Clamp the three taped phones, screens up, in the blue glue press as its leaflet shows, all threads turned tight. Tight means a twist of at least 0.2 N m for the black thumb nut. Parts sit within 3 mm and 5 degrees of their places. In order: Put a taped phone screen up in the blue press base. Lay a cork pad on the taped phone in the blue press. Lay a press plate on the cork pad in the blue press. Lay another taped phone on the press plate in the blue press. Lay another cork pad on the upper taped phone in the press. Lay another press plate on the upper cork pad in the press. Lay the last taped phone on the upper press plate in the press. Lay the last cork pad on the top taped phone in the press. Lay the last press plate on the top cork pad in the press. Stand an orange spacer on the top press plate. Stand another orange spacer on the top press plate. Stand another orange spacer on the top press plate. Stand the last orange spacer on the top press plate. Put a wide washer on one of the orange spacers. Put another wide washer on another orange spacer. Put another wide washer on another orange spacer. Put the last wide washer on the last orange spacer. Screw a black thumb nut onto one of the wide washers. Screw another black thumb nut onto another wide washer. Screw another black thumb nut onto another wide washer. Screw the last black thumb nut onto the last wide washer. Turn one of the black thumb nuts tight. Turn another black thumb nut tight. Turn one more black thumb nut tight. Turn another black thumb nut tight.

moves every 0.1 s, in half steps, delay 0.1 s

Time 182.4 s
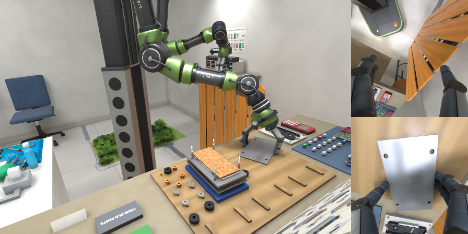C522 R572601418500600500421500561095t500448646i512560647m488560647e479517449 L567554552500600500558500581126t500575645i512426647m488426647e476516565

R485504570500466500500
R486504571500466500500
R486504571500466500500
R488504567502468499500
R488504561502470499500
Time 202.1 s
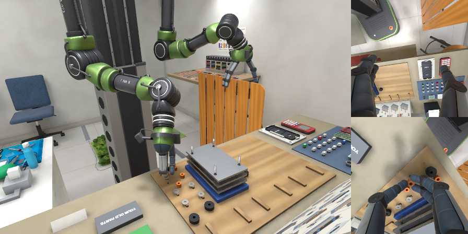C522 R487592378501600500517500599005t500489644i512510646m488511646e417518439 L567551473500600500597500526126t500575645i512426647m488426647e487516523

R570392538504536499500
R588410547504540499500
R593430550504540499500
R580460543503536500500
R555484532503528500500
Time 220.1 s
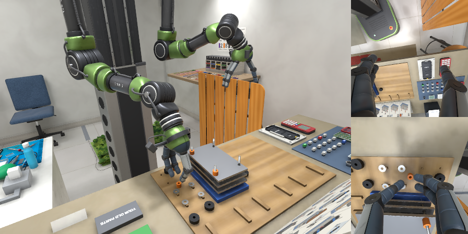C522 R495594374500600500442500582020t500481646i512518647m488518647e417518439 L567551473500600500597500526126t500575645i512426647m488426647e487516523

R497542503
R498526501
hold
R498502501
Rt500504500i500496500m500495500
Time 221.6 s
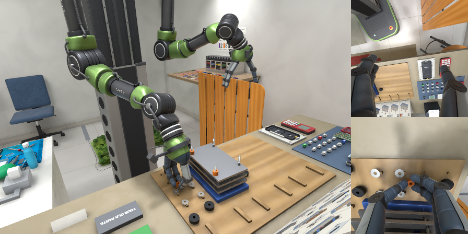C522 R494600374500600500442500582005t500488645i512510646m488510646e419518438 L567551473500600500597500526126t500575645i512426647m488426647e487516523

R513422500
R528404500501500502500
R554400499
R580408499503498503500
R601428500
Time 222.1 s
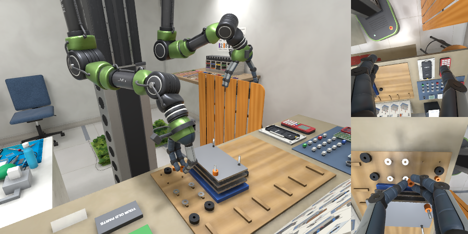C522 R500585374500600500442500582005t500489645i512510646m488510646e419518438 L567551473500600500597500526126t500575645i512426647m488426647e487516523

R617444500503500503500
R622456500
R624460499503500500500
R621466502503500500500
R614472500503500500500
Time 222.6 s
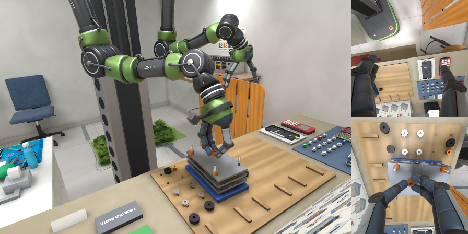C522 R524574373498600502442497582005t500489645i512510646m488510646e436515429 L568551473500600500597500526126t500575645i512426647m488426647e487516523

R591486500
R565496501
R537504501
hold
hold
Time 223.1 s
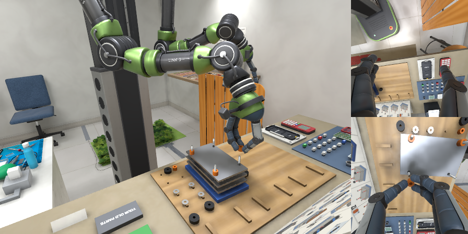C522 R540572373497600503442496582005t500489645i512510646m488510646e452510423 L568551473500600500597500526126t500575645i512426647m488426647e487516524

hold
hold
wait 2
R493500498
R488502495
R486504493
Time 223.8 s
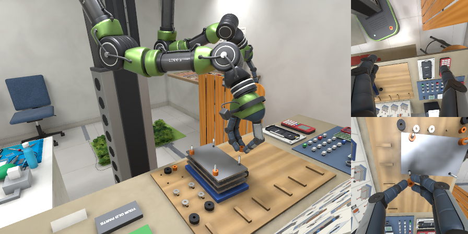C522 R540573373498600503442496582005t500489645i512510646m488510646e453509422 L568551473500600500597500526126t500575645i512426647m488426647e487516524

R488506495
R493510498
R494516499
R497518500
R497518500
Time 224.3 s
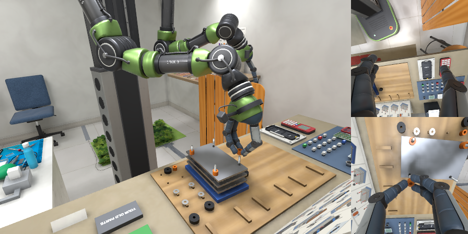C522 R538574372498600503442496582005t500489645i512510646m488510646e452510422 L567551473500600500597500526126t500575645i512426647m488426647e487516524

R498512501
hold
hold
hold
R498514501
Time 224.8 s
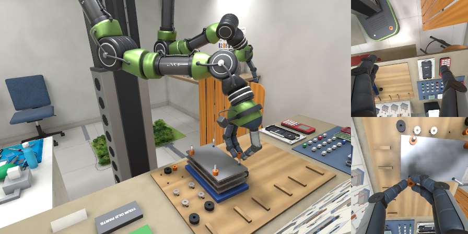C522 R538577372498600503442496582005t500489645i512510646m488510646e452510422 L567551473500600500597500526126t500575645i512426647m488426647e487516524

R498526501
R497534500
R497530500t500503499
R497520500499500498500t500501500i500499500m500499500
Rt500499500i500501500m500501500
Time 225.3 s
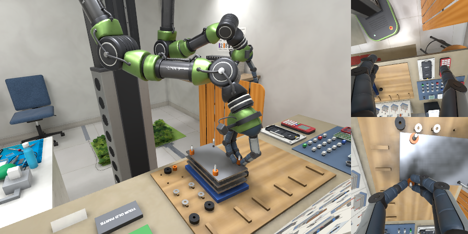C522 R538582372498600503442496582005t500488645i512510646m488510646e453509422 L567551473500600500597500526126t500575645i512426647m488426647e487516524

Rt500498500i500502500m500502500
Rt500496500i500504500m500504500
R498500501t500495500i500504500m500504500
Rt500495500
Rt500495501
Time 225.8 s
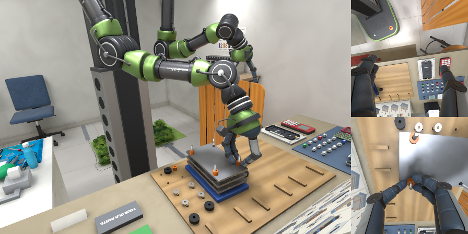C522 R538583372498600502442497582012t500486644i512514646m488515646e453509422 L567551473500600500597500526126t500575645i512426647m488426647e487516524

hold
Rt500497501
Rt500497501
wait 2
R497478500
R496454501500502500500
R485424507500508500500m500501500
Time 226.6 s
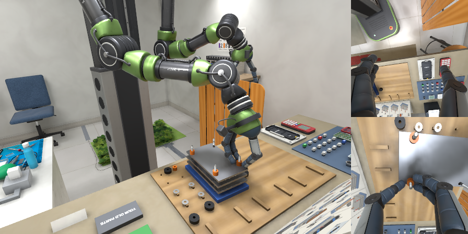C522 R538582372498600502442497582016t500482645i512515646m488516646e452509422 L567551473500600500597500526126t500575645i512426647m488426647e487516524

R467412517500514500500i500501500m500502500
R436432532498520501500i500502500
R408464545498524501500
R387494555498528501500
R377508558499530498500
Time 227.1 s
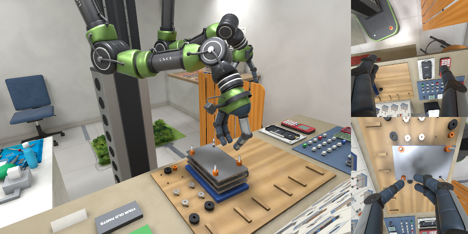C522 R530569376498600502450498587019t500481645i512517646m488517646e444513427 L568551473500600500597500526126t500575645i512426647m488426647e487516524

R375514559499530498500
R375516559498530501500
R378524559498530501500
R382534556498532501500
R402558547500532500500
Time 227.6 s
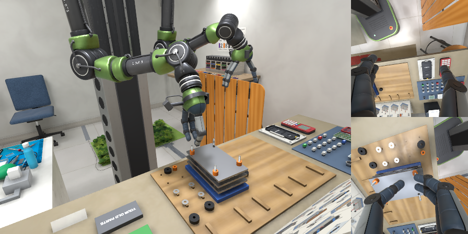C522 R506572388499600501470499595019t500481645i512517646m488517646e421518437 L567551473500600500597500526126t500575645i512426647m488426647e487516523

R427578534500530500500
R457582520500524500500
R479570509498518501500
R493544504
hold
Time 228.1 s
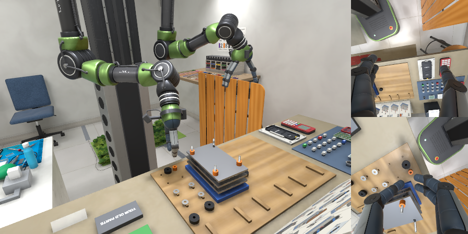C522 R491585394500600500489500599019t500481645i512517646m488517646e410517442 L567551473500600500597500526126t500575645i512426647m488426647e487516523

hold
hold
hold
hold
hold
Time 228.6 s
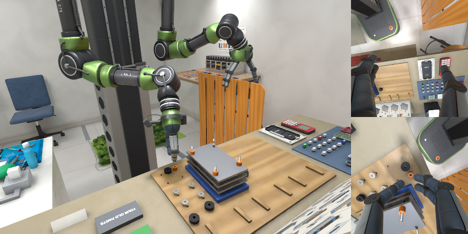C522 R491588394499600500491500600019t500481645i512517646m488517646e410517441 L567551473500600500597500526126t500575645i512426647m488426647e487516523

R500518503
R500536503
R498552504
R500556503500500497500
R498550501
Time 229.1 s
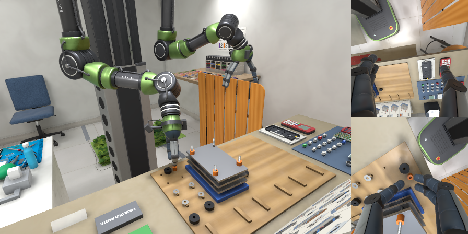C522 R491594395499600500491500600019t500481645i512517646m488517646e411517441 L567551473500600500597500526126t500575645i512426647m488426647e487516523

R498542501
hold
R497512503
hold
Rt500503500i500497500m500497500
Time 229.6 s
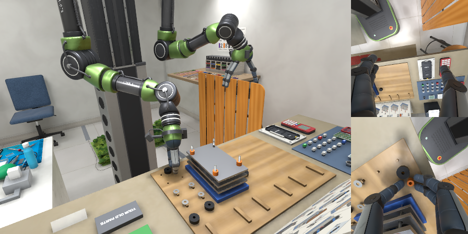C522 R492600395500600500491500600019t500481645i512517646m488517646e413517441 L567551473500600500597500526126t500575645i512426647m488426647e487516523

Rt500504500m500496500
Rt500504500
Rt500504500i500497500m500496500
Rt500504500i500497500m500496500
Rt500504500i500497500m500496500
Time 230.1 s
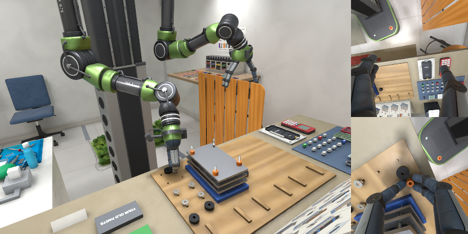C522 R491600395500600500491500600011t500485645i512514646m488513646e413517441 L567551473500600500597500526126t500575645i512426647m488426647e487516523

Rt500504500i500496500
Rt500501500i500500501m500499500
Rt500504498i500498499m500497499
Rt500505498i500498499
Rt500505498i500496498m500496498
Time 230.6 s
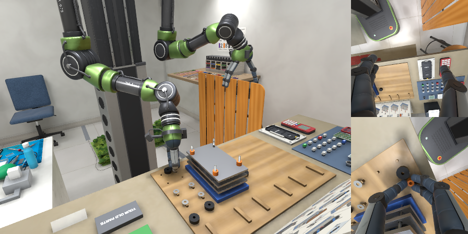C522 R491600395500600500491500600006t500488645i512511646m488510646e413517441 L567551473500600500597500526126t500575645i512426647m488426647e487516523

Ri500497499m500496499
hold
hold
R498476501
R501448502
R508410501
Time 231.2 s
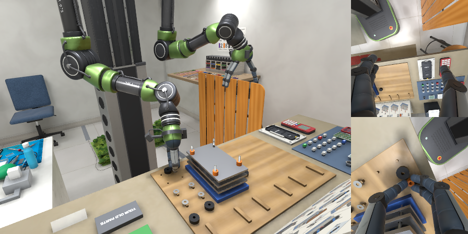C522 R491600395500600500491500600004t500489645i512511646m488510646e413517441 L567551473500600500597500526126t500575645i512426647m488426647e487516523

R518384503501500502500
R541374505503500500500
R564380509
R594406513503500500500
R616434515504500502500
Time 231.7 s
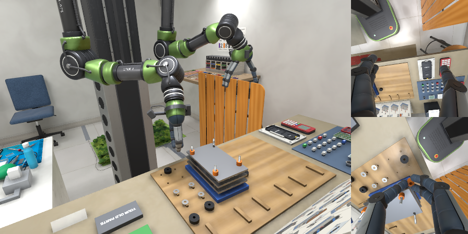C522 R497579395500600501491499600004t500489645i512511646m488510646e414517440 L567551473500600500597500526126t500575645i512426647m488426647e487516523

R628462516
R628480516
R605500514503500500500
R574512511
R539514507
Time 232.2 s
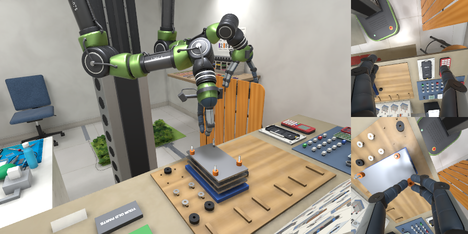C522 R521570398499600503491497600004t500489645i512511646m488510646e436516434 L568551473500600500597500526126t500575645i512426647m488426647e487516523

hold
hold
hold
hold
hold
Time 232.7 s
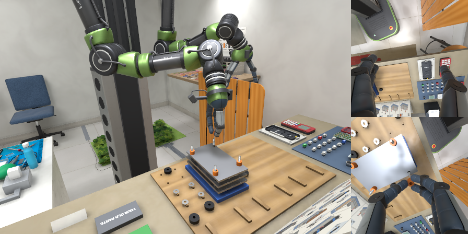C522 R526572399499600504491496599004t500489645i512511646m488510646e441515434 L567551473500600500597500526126t500575645i512426647m488426647e487516524

R498498501
R498498501
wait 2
R494500499502500496500
R489502499503500495500
R486504499
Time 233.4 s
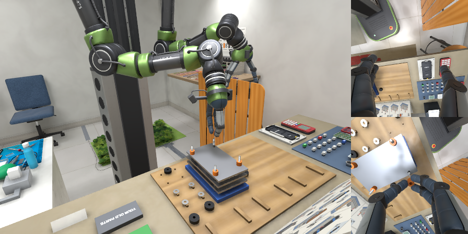C522 R526572399500600504491496599004t500489645i512511646m488510646e441515434 L567551473500600500597500526126t500575645i512426647m488426647e487516523

R489508499502500496500
R492512499
R496516501
R497518500
R498518501
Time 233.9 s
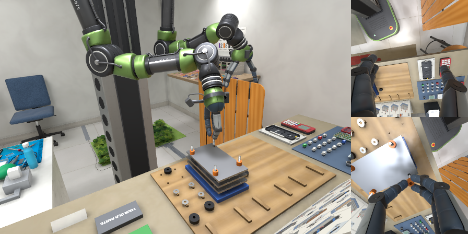C522 R525575399502600505491495599004t500489645i512511646m488510646e438515434 L567551473500600500597500526126t500575645i512426647m488426647e487516523

hold
R498506501
hold
hold
hold
R497514500
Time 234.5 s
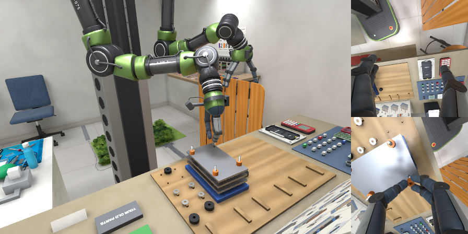C522 R525577399502600505491495599004t500489645i512511646m488510646e438515434 L567551473500600500597500526126t500575645i512426647m488426647e487516523

R497526500t500503499m500496498
R497534500
R498530501t500502499
R498520501t500501500i500499500m500499500
Rt500499500i500501500m500501500
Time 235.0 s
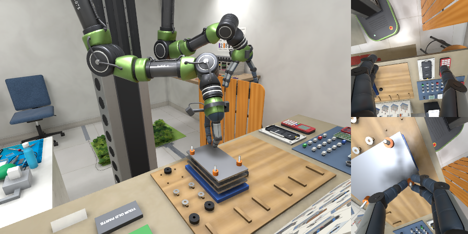C522 R525582399502600505491495599005t500488645i512511646m488509646e439515434 L567551473500600500597500526126t500575645i512426647m488426647e487516523

Rt500498500i500503500m500503500
Rt500497500i500504500m500504500
Rt500495500i500505500m500505500
Rt500493500i500505500m500506500
Rt500493501i500503500
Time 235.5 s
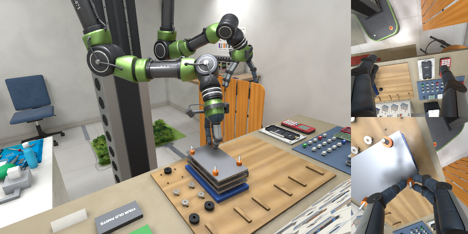C522 R525583399502600505491495599012t500485644i512515646m488514646e439515434 L567551473500600500597500526126t500575645i512426647m488426647e487516523

Rt500493501
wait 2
Rt500497501
Ri500501501
Rt500498502
hold
R497492500
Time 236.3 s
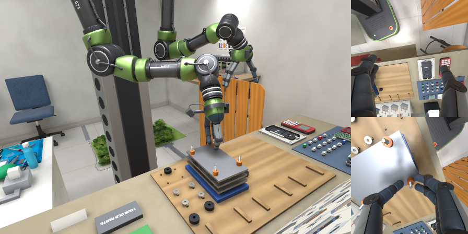C522 R525582399502600505491495599021t500480645i512518647m488518646e439515434 L567551473500600500597500526126t500575645i512426647m488426647e487516523

R497478500t500498501
R497464500
R498454501t500502499
R498454501
R497460503
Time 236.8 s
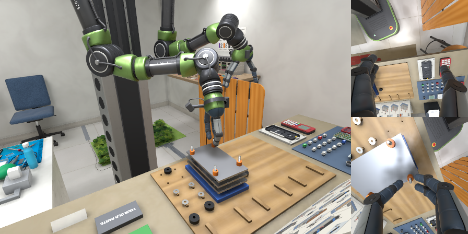C522 R525577399502600505491495599022t500479646i512518647m488518646e438515434 L568551473500600500597500526126t500575645i512426647m488426647e487516523

R496470501t500502500
R497482500t500501500
hold
hold
hold
